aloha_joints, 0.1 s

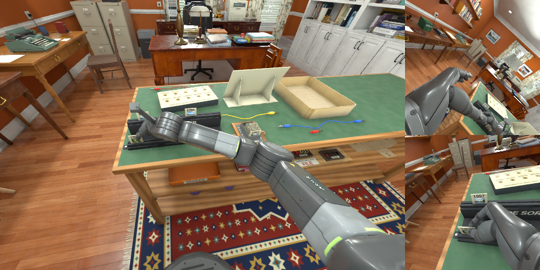R joints 73 9 -70 84 -147 57 -80, 580 152 62, 7 71 -70, 99 -15 -5, 0, tips 15 40 124, 16 54 126, 6 44 73, -10 40 65, -22 39 59. L joints 9 50 68 143 81 -86 97, 325 371 336, 71 -67 -20, -69 -73 0, 96, tips 15 12 123, 21 -106 124, 4 -106 125, -13 -107 122, -28 -104 102. Torso joints 192. Base. Head -10 37. Camera 128 -13 482, 69 -14 -71, -18 -98 3
[0.157, 0.879, 1.188, 2.502, 1.408, -1.503, 1.693, 1.00, 0.015, 0.012, 0.123, 0.021, -0.106, 0.124, 0.004, -0.106, 0.125, -0.013, -0.107, 0.122, -0.028, -0.104, 0.102, 1.274, 0.150, -1.222, 1.468, -2.573, 0.987, -1.389, 0.00, 0.015, 0.040, 0.124, 0.016, 0.054, 0.126, 0.006, 0.044, 0.073, -0.010, 0.040, 0.065, -0.022, 0.039, 0.059, 0.192, 0.000, 0.000, 0.000, -0.180, 0.654]

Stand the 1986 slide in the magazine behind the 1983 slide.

[0.157, 0.879, 1.187, 2.501, 1.408, -1.503, 1.693, 1.00, 0.015, 0.012, 0.123, 0.021, -0.106, 0.124, 0.004, -0.106, 0.125, -0.013, -0.107, 0.122, -0.028, -0.104, 0.102, 1.276, 0.150, -1.221, 1.470, -2.571, 0.989, -1.390, 0.00, 0.016, 0.049, 0.121, 0.018, 0.045, 0.122, 0.006, 0.044, 0.071, -0.010, 0.040, 0.062, -0.020, 0.039, 0.057, 0.192, 0.000, 0.000, 0.000, -0.179, 0.654]
